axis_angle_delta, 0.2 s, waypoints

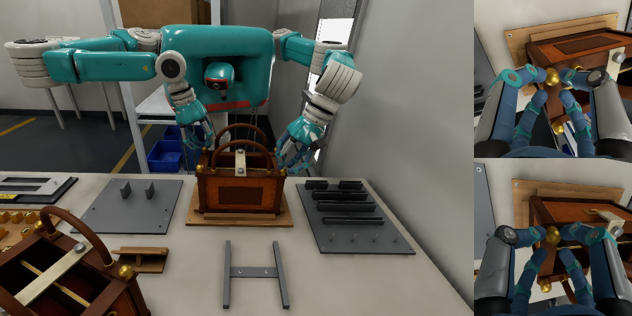R 378 -168 1006, 10 27 -96, 86 46 22, 25, tips 0 -19 123, 19 0 123, 0 19 123, -19 0 123. L 555 -1 1006, -13 -33 -94, 31 -91 27, 23, tips 0 18 123, 19 0 123, 0 -18 123, -19 0 123. Base. Camera 928 -299 1306, -78 34 -53, 39 92 3

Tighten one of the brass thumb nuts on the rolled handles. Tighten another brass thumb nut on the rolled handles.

right position: 0.2 0.3 -0.1; rotation: -0.82 0.23 0.52 11.4; gripper: 2.5; thumb: 0.0 0.0 0.0; index: 0.0 0.0 0.0; middle: 0.0 0.0 0.0
left position: 0.0 -0.1 -0.1; rotation: 0.42 0.12 0.90 13.3; gripper: 2.5; thumb: 0.0 0.1 0.0; index: 0.1 0.0 0.0; middle: 0.0 0.0 0.0; ring: -0.1 0.0 0.0
base: 0.0 0.0 0.0
